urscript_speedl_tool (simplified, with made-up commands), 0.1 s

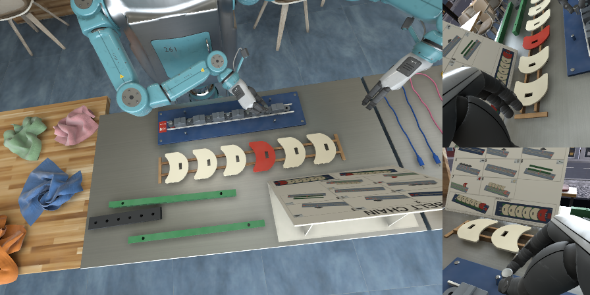R 89 657 412, 68 73 4, 14 -8 -99, 2, tips 15 35 125, 16 59 126, 7 44 67. L 412 582 382, 0 100 0, 75 0 67, 56, tips 15 -11 124, 21 -82 126, 4 -83 125. Base. Camera 736, -9 93 37, 100 10 0

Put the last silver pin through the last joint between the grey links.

right: speedl(in_tool([0.002, -0.016, 0.020, 0.06, 0.05, 0.06]), a=5)
right: rq_move(255)
right: set_thumb([0.000, 0.000, 0.000])
right: set_index([0.000, 0.000, 0.000])
right: set_middle([0.000, 0.000, 0.000])
left: speedl(in_tool([0.000, 0.000, 0.000, 0.00, 0.00, 0.00]), a=5)
left: rq_move(105)
left: set_thumb([0.000, 0.000, 0.000])
left: set_index([0.000, 0.000, 0.000])
left: set_middle([0.000, 0.000, 0.000])
set_base([0.000, 0.000, 0.00])
